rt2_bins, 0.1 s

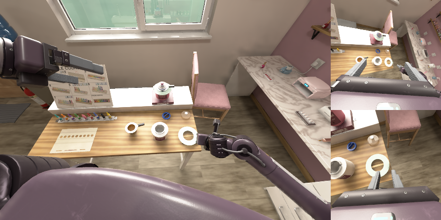R 440 -106 168, 54 11 -83, 14 -99 -4, 32. L 320 301 576, 66 -31 -69, 3 -90 44, 110. Base. Camera 124 21 769, 58 16 -80, 27 -96 0

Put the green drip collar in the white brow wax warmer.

0 134 129 111 124 131 120 181 128 128 128 128 128 128 0 128 128 128
